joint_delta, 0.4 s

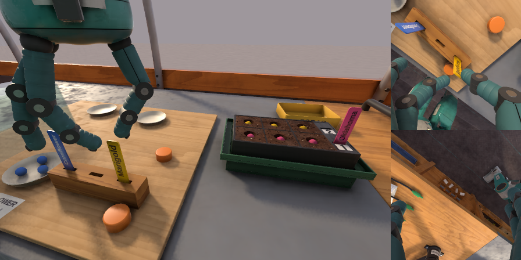R joints -49 68 86 126 -76 108 53, 166 -523 224, 0 0 -100, -71 70 0, 126, tips 0 -75 146, 12 74 147, -12 74 147. L joints 103 75 -82 140 -87 78 40, 325 177 117, 0 0 -100, 68 -73 0, 40, tips 0 15 145, 12 -69 147, -12 -15 147. Torso joints 443. Base. Head 18 29. Camera 191 28 209, 83 27 -48, 31 -95 0

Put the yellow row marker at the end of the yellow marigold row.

Rt500500500i500500500m500500500 L464487482498448485509500t500500499i500501500m500500500 B500500500 E500500
